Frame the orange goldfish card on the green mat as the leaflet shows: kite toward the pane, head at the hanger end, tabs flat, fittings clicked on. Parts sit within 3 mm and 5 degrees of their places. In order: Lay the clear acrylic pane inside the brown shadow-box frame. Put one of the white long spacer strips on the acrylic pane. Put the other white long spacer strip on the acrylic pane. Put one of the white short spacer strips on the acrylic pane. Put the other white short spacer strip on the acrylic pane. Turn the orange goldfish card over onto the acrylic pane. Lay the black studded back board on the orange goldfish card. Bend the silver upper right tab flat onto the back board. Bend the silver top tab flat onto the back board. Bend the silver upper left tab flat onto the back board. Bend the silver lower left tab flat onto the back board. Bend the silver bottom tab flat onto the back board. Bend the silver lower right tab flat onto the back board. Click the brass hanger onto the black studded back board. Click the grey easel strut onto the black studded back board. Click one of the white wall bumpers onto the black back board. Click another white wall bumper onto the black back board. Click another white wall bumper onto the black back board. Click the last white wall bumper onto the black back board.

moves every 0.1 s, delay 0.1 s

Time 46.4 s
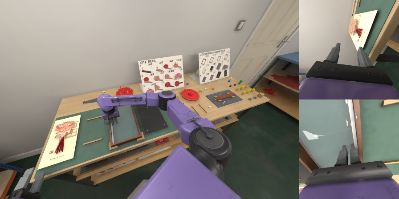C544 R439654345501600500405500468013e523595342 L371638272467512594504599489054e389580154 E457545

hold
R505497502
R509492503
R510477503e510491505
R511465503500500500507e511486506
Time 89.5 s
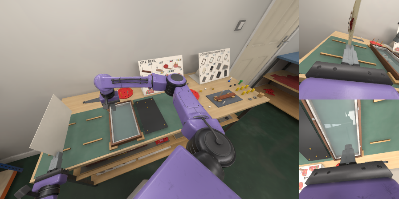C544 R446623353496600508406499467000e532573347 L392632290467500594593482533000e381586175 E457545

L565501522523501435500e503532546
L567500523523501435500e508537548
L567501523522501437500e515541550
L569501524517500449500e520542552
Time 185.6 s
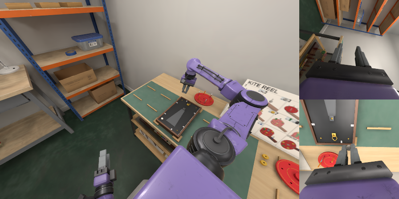C544 R568627396500600500415500553014e599575318 L445634290470508595497400508040e388610202 E457545

hold
hold
R497510500
R496521501500499500500
R496530501
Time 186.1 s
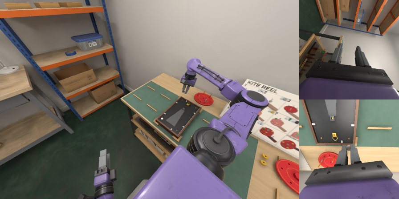C544 R568628396500600500415500553014e600575318 L445634291470508595497400508040e388610202 E457545

R498531501
R499523500
hold
hold
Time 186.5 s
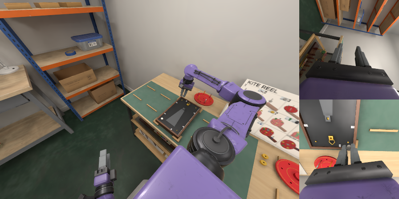C545 R567637397500600500415500553014e599576319 L445634290470508595497400508040e388610202 E457545

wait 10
R499500500
hold
hold
hold
R501507499
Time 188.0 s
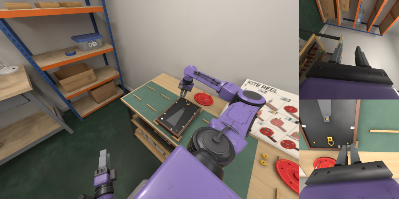C544 R567638397500600500415500553014e599576319 L445634291470508595497400508040e388610202 E457545

R502515499
R503520499
R502520499
R502516499
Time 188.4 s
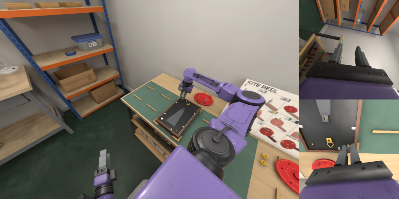C544 R567643396500600500415500553014e599576319 L445634291470508595497400508040e388610202 E457545

R501511499
R500508499
R499506500
R499505500
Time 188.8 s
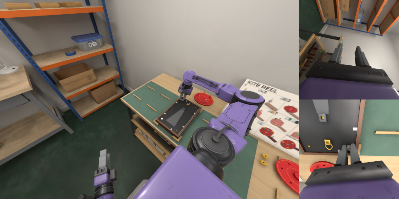C544 R568647396500600500415500553014e599576319 L445634291470508595497400508040e388610202 E457545

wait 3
R499501500
R499500500500500500514
R499499500500500500510
hold
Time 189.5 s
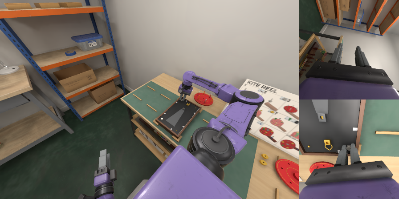C544 R568648396500600500415500553014e598576320 L445634291470508595497400508040e388610202 E457545

R500499500
R501497499
R502487499
R505475497500501500540
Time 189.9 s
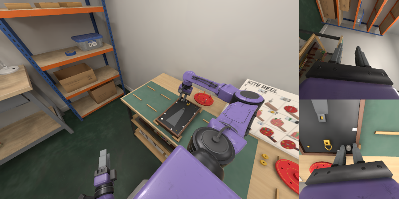C544 R567647396500600500415500553024e598576320 L445634291470508595497400508040e388610202 E457545

R517466489500502500540
R532464478500503500529
R548468469500503500500
R557474463499504500500
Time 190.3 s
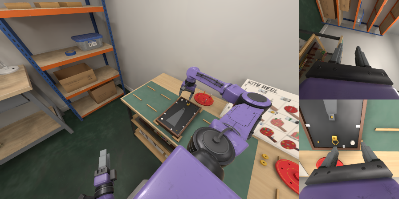C545 R572638393500600501416500554070e602575314 L445634290470508595497400508040e388610202 E457545

R562480460499504500500
R561483460499504500500
R553486466499504500500
R540489473499503500500
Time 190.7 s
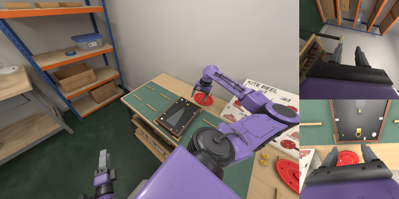C544 R592630381500600501418499558070e610575298 L445634291470508595497400508040e388610202 E457545

R525493484
hold
hold
hold
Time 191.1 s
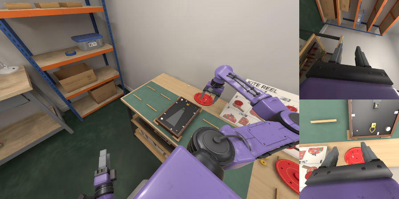C544 R602627374500600500420499560070e612574290 L445634291470508595497400508040e388610202 E457545

hold
hold
B506500499
B515500497
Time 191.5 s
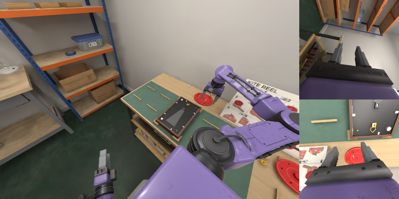C544 R602627374500600500420500560070e612574290 L445634291470508595497400508040e388610202 E457545

B527500495
B537500493
B547500491
B555499489
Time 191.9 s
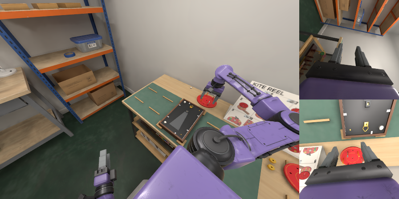C544 R602627374500600500420500560070e613574289 L444634291470508595497400508040e389610200 E457545

B562499488
B566499488
B568499488
B569499487
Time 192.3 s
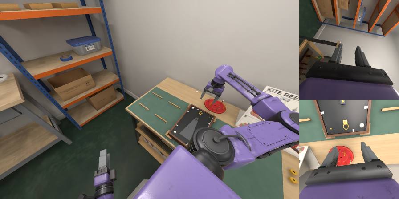C544 R602627374500600500420500560070e614574288 L445634291470508595497400508040e390610199 E457545

B568499488
B565499488
B559499489
B552500491
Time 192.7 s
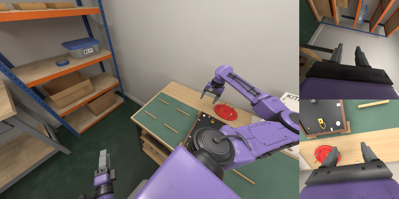C545 R603627373500600500420500560070e614574288 L445634290470508595497400508040e390610199 E457545

B544500493
B535500493
B524500494
B512500498
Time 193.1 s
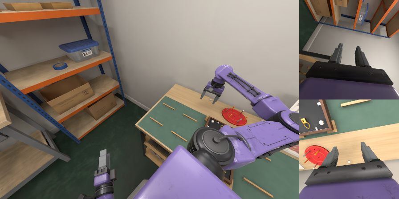C545 R603627373500600500420500560070e614574289 L445634290470509595497400508040e389610200 E457545

hold
hold
hold
hold
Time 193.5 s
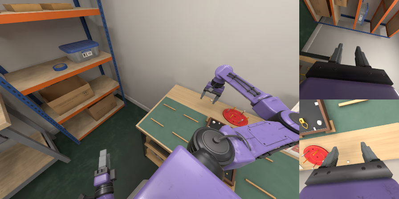C544 R602627374500600500420500560070e612574290 L444634291470508595497400508040e388610202 E457545

R501501502
R511504509501500499500
R524507519503500498500
R540513533505500497500
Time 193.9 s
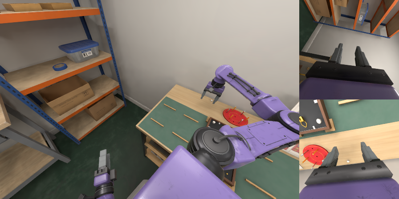C544 R604627374500600500420500560070e612574291 L445634290470508595497400508040e388610202 E457545

R553517544506500495500
R561520549507500494500
R561521549508500494500
R551521541507500494500
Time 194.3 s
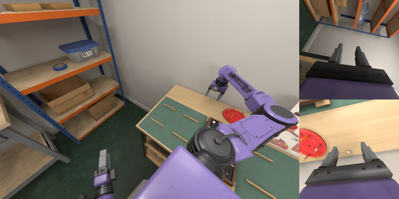C545 R622633389504600506420500560070e609577300 L445634290470508595497400508040e388610202 E457545

R538520530506500495500
R522514518
hold
hold
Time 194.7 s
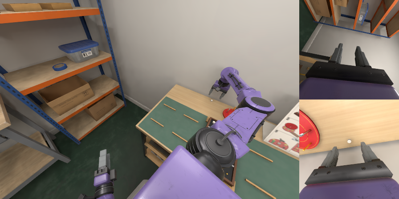C545 R634640399509599511420500560070e603578312 L445634290470508595497400508040e388610202 E457545

hold
hold
hold
hold
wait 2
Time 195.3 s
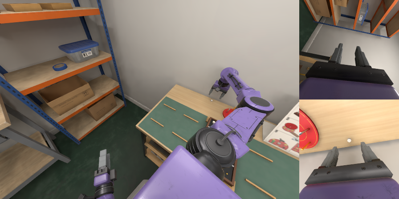C544 R634640399509599512420500560070e603578313 L445634291470508595497400508040e388610202 E457545

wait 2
R501511501500500500460
R501522502499500501460
R501531503499500501467
R501532504
R502528504
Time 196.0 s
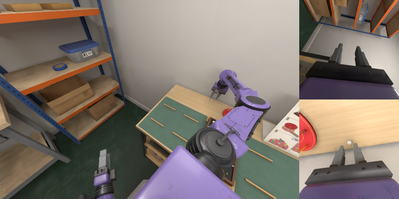C544 R634646400509599511420500560029e601579315 L445634291470508595497400508040e388610202 E457545

R502522503
R502513502
hold
hold
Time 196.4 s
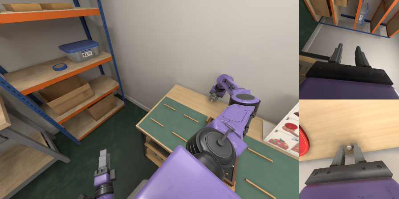C544 R635654401508599511420500560029e598580320 L445634290470508595497400508040e388610202 E457545

hold
hold
R500500500500500500471
hold
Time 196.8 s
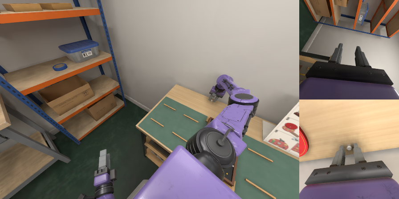C544 R635655401508599511420500560029e598580320 L445634291470508595497400508040e388610202 E457545

hold
hold
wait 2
R499486499
R498472500
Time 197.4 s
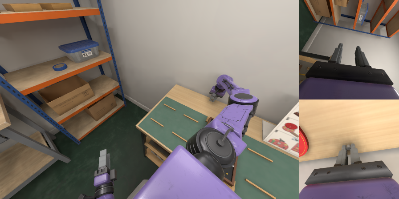C544 R635655401508599511420500560014e598580320 L445634291470508595497400508040e388610202 E457545

R493456500499499500500
R484450501499498500500
R463456503498496501500
R443467505496494501500
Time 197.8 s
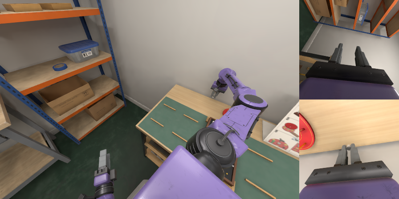C544 R633643401508599511419500559014e601579316 L445634291470508595497400508040e388610202 E457545

R428478507495492502500
R422484507495491502500
R419487507495491503500
R418487507495491503500
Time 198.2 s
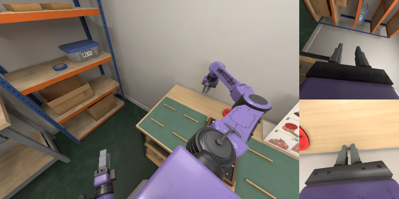C544 R612633403506600508415501553014e601577315 L445634291470508595497400508040e388610202 E457545

R418488507495491504500
R421488506495491503500
R432490505496493503500
R448492504497494502500
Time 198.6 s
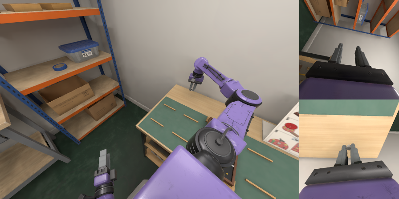C544 R582629406502600502409501542014e597576321 L445634290470508595497400508040e388610202 E457545

R469495502
R485497501499498501500
hold
hold
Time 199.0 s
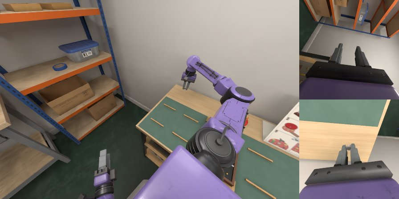C544 R571627407500600500408500539014e593576326 L445634291470508595497400508040e388610202 E457545

R500500500
hold
B498500501
B494500502
B486500504
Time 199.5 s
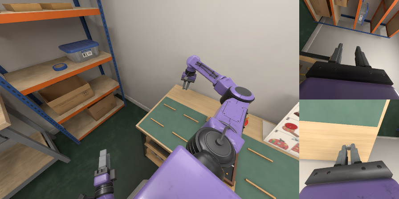C544 R571627407500600500408500539014e593576326 L445634290470508595497400508040e388610202 E457545

B478500506
B471500509
B464500511
B457499513
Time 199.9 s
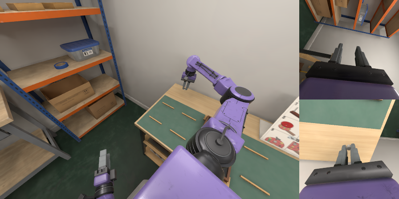C545 R571627407500600500408500539014e593576326 L445634290470508595497400508040e388610202 E457545

B451499515
B446499516
B441499516
B436499518
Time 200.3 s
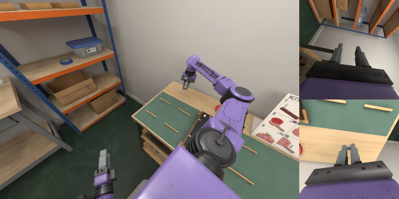C545 R571627407500600500408500539014e593576326 L445634290470508595497400508040e388610202 E457545

B432499519
B430499520
B428499521
R499500500 B426498522
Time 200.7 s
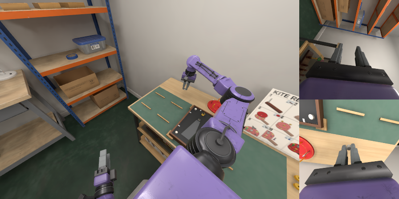C544 R571627407500600500408500539014e593576326 L445634291470508595497400508040e388610202 E457545

B426498522
B426498521
B427499519
L500500500 B429499519
